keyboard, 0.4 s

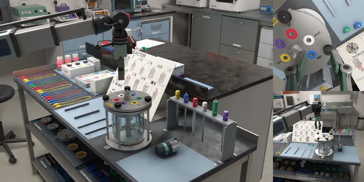R -70 442 1264, 0 100 0, -2 0 100, 43. Base. Camera 1501, -1 38 93, 100 2 0

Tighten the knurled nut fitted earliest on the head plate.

> d12 f13 w13 q30
